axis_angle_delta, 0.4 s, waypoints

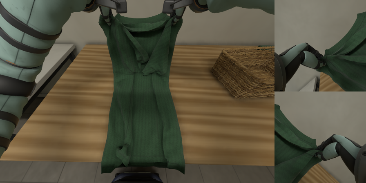R 651 -120 272, 54 0 -84, 84 0 54, 2, tips 12 30 104, 18 43 106, 4 46 105. L 652 91 271, 53 0 -85, -85 0 -53, 0, tips 13 -30 105, 18 -42 106, 3 -43 107. Base. Head 0 30. Camera 279 0 362, 62 0 -78, 0 -100 0

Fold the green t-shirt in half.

right position: -0.1 0.0 0.0; rotation: 0.01 -0.96 -0.26 0.1; gripper: 0.0; thumb: 0.5 3.5 -2.0; index: -0.4 -2.6 -1.5; middle: 0.1 -1.3 -0.7
left position: -0.1 0.0 0.0; gripper: 0.0; thumb: 0.5 -3.6 -2.0; index: -0.4 2.5 -1.4; middle: 0.2 1.4 -0.9
base: -10.7 0.0 -0.2
head: 0.0 0.1
